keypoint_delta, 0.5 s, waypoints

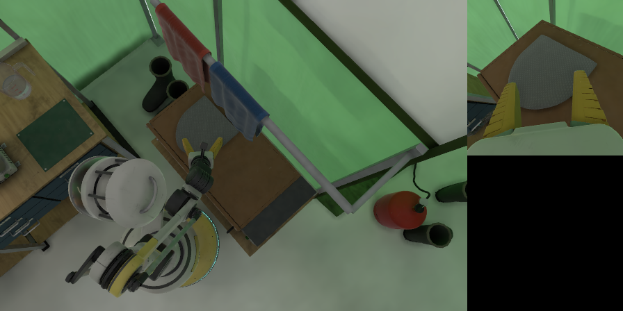R -107 1338 338, -3 71 71, 100 0 3, 111. Camera 2287, 1 98 20, 100 -1 0

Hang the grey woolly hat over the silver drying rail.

R500533502499502498499502499
